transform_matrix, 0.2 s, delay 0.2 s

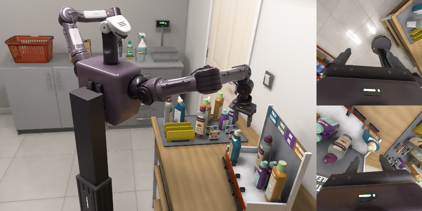R 422 -559 299, 20 -4 -98, 20 98 0, 61. L 415 358 477, 0 0 -100, 0 -100 0, 110. Base. Camera -762 -888 959, 72 53 -45, 61 -80 3
right matrix: -0.958 0.199 0.205 0.422 0.194 0.980 -0.042 -0.559 -0.209 0.000 -0.978 0.299; gripper: 0.061
left matrix: 1.000 0.000 -0.003 0.415 0.000 -1.000 -0.001 0.358 -0.003 0.001 -1.000 0.477; gripper: 0.110
base: 0.000 0.000 0.000

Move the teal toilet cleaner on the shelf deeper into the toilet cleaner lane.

right matrix: -0.965 0.164 0.205 0.424 0.161 0.986 -0.034 -0.548 -0.207 0.000 -0.978 0.295
left matrix: 1.000 0.000 -0.001 0.414 0.000 -1.000 -0.001 0.357 -0.001 0.001 -1.000 0.478
